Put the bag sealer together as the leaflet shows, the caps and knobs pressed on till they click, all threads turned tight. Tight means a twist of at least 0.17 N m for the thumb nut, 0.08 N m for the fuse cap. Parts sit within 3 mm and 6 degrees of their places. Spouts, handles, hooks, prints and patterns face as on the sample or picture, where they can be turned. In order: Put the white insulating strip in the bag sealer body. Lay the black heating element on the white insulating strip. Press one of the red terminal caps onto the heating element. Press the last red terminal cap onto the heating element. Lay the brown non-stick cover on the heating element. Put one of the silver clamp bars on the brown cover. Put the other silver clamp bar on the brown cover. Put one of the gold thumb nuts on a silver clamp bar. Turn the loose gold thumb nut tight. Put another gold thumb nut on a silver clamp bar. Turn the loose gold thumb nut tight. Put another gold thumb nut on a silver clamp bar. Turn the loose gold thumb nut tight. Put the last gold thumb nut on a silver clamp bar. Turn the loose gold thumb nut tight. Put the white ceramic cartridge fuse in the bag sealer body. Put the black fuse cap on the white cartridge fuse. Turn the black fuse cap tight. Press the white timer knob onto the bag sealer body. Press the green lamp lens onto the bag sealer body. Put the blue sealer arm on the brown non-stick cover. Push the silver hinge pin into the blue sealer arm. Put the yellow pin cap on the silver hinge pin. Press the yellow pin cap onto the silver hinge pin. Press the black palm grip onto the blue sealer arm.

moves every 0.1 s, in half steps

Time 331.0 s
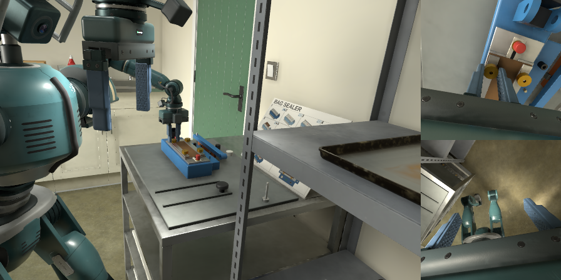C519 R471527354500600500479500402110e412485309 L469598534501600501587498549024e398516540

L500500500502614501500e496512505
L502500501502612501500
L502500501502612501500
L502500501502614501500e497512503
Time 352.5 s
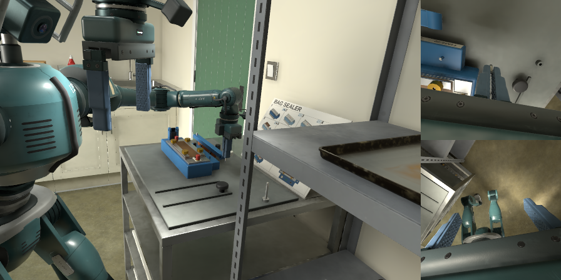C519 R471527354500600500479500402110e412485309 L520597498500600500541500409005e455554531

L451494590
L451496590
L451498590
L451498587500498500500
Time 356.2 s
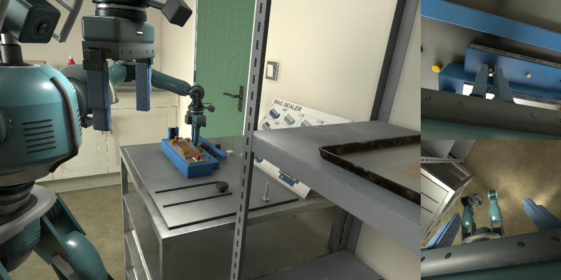C519 R471527354500600500479500402110e412485309 L491604551500600500543500410013e418529545

hold
hold
hold
L500488500
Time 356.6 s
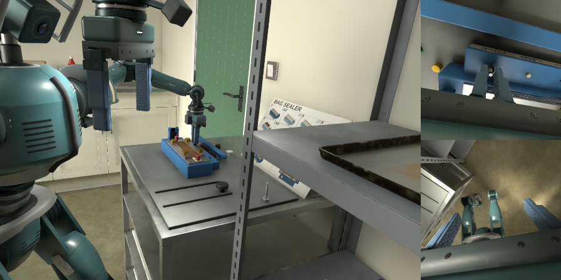C519 R471527354500600500479500402110e412485309 L491604551500600500543500410013e418529545

L500474500e493506502
L502464501e493506502
L506462502499496502526
L516476509499488502500
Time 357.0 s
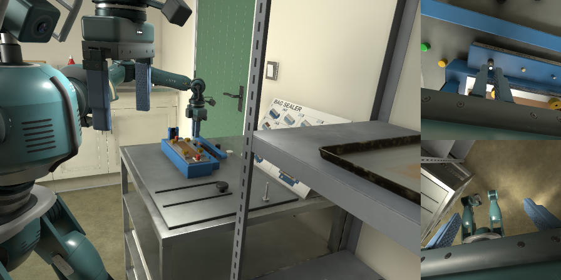C519 R471527354500600500479500402110e412484309 L492596552500600500545500411017e417529545

L529492515500480500500
L541506523500474500500
L547512528500468500500
L553518530500464500500
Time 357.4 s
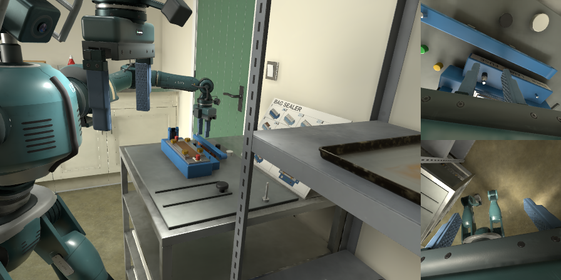C519 R471527354500600500479500402110e412485309 L501598557500600500563500422039e425535545

L555520532501464498500
L556522530501464498500
L553522530501464498500
L547522525501468498500
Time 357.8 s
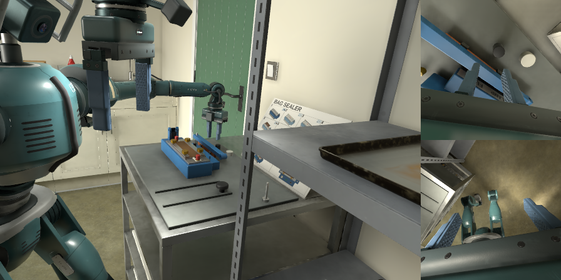C519 R471527354500600500479500402110e412485309 L512603564500600499581499442039e439545541

L538522520503474500500
L525520514502484501500
L515518507500492500500
hold
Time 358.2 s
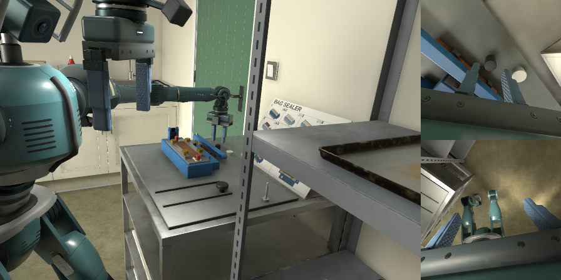C519 R471527354500600500479500402110e412485309 L517607566500600500587500451039e447550537

L500502503
hold
hold
hold
L500506500500496500500
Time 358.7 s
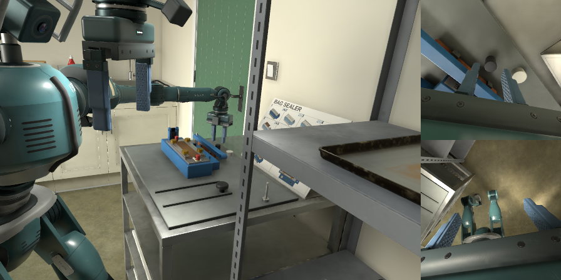C519 R471527354500600500479500402110e412485309 L517607566500600500587500451039e447550537

L500514500500494500500
L502524501500494500500
L502528501
L500522500
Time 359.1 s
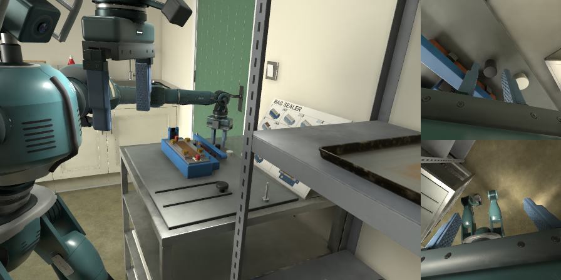C519 R471527354500600500479500402110e412485309 L517612566500600500589500454039e448552536

L500514500
hold
hold
L500500500500500500461
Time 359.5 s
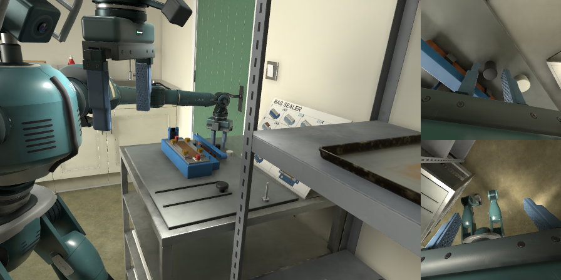C519 R471527354500600500479500402110e412485309 L517613566500600500589500454037e448552536

hold
hold
hold
hold
hold
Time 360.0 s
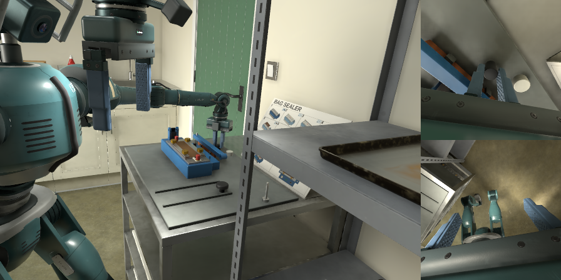C519 R471527354500600500479500402110e412485309 L517613566500600500589500454023e448552536

L500486500
L499470502
L499450502500498500500
L497440497500496500500
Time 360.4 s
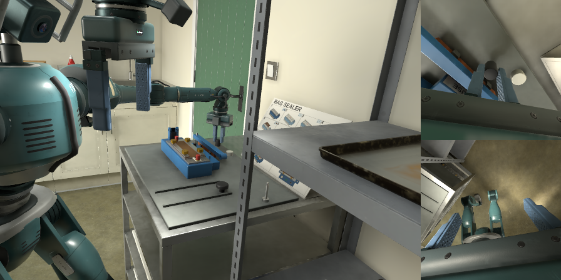C519 R471527354500600500479500402110e412485309 L517605567500600500589500455022e448550537

L491446495500484500500
L485460493500474500500
L482474490500466500500
L481482489500464500500
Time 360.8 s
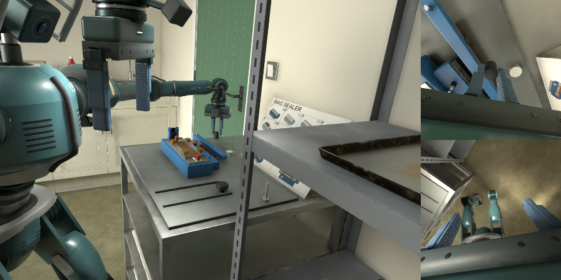C519 R471527354500600500479500402110e412485309 L514597565501600501597500474022e443547539

L479486487500462500500
L479490487500462500500
L481492489499462502500
L479494490499462502500
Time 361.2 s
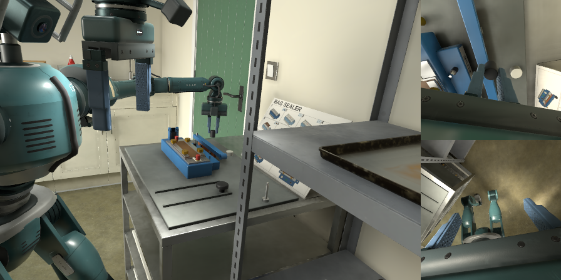C519 R471527354500600500479500402110e412485309 L509595562500600500600500503022e437544542

L478494489500462500500
L479494487500464500500
L481494489500464500500
L481496489500462500500
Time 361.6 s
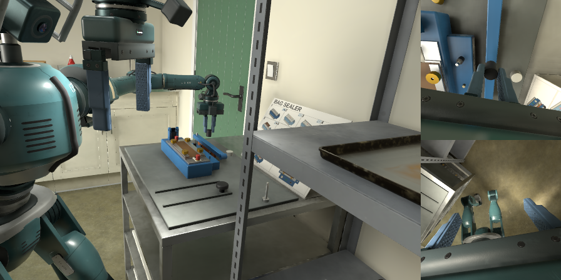C519 R471527354500600500479500402110e412485309 L505594560500600501595500530022e432540543

L481496489500462500500
L478496489500462500500
L478496489498462499500
L481496489498462499500
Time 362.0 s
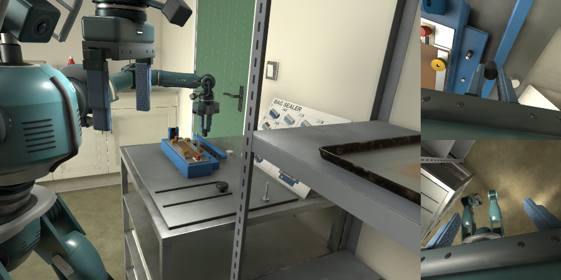C519 R471527354500600500479500402110e412485309 L500593557501600501583499556022e426536544

L481498489499462502500
L481498489499462502500
L479498490500462500500
L479498490500462500500
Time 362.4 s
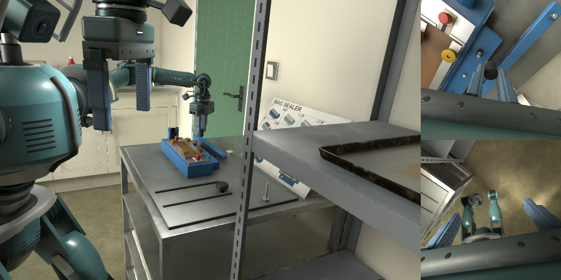C519 R471527354500600500479500402110e412485309 L496593555500600500564500577022e422532545

L479500487500462500500e480492501
L481500489500464500500
L482502490500466500500
L484504491500470500500
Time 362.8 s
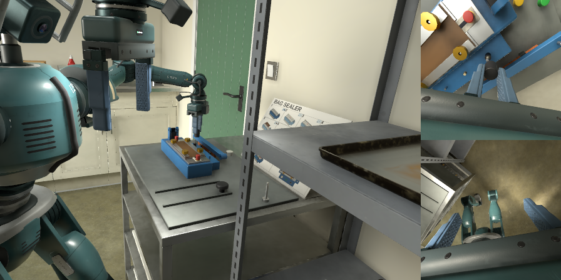C519 R471527354500600500479500402110e412485309 L492593553500600501541499591022e417530545

L488508492500478500500
L493508496500488500500
L498506499
L500502500500498500500
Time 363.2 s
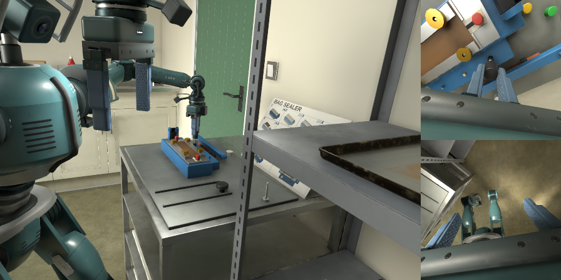C519 R471527354500600500479500402110e412485309 L491594552500600500533499594022e416528545

hold
L500500500
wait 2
L500508500499502502500
L498514499
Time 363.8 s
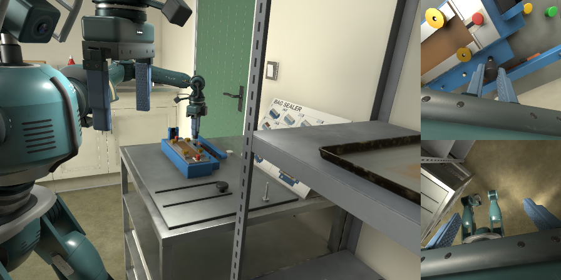C519 R471527354500600500479500402110e412485309 L491595552500600500533500594022e416529545

L500522500499502502500
L500526500
L500520500
L500510500
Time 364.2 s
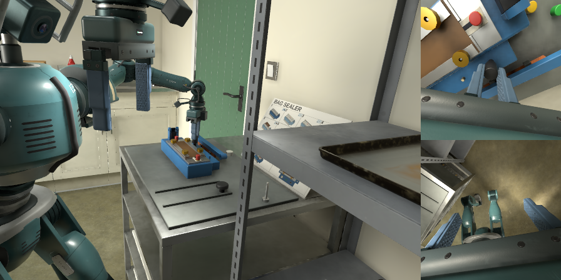C519 R471527354500600500479500402110e412485309 L491600552499600500534501594022e417529545

L500506500
L500508500
L500510500
L500510500
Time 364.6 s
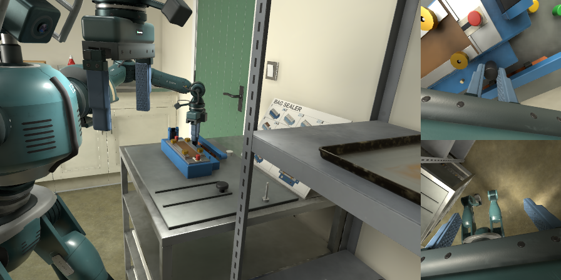C519 R471527354500600500479500402110e412485309 L491601552499600500534501594023e418529545

L500506500
hold
hold
L500504500500522500500
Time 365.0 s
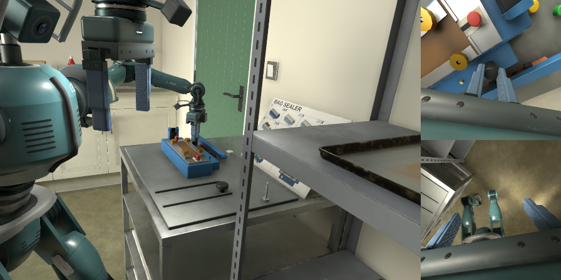C519 R471527354500600500479500402110e412485309 L491602552499600500536500593022e418529545

L500504500500548500500
L500504500497576500500
L500504500497598500500
L500504500497610500500
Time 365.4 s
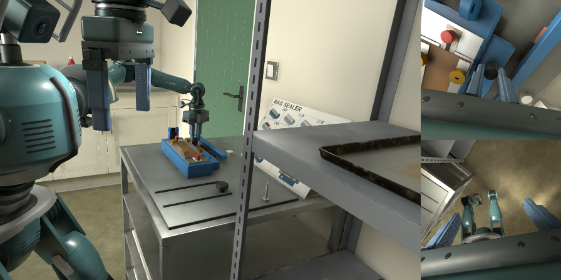C519 R471527354500600500479500402110e412485309 L491602552499600500583501557023e418529545

L500504500499610502500
L500504500497610500500e499508502
L500504500497612500500
L498504499499612502500
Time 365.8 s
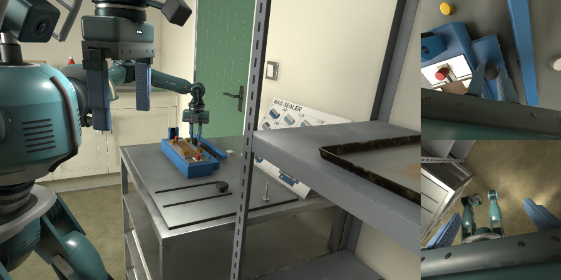C519 R471527354500600500479500402110e412484309 L491602552500600500598500479022e417530545

L498504499499610502500
L498502499497610500500
L498502499497610500500
L498502499499612502500
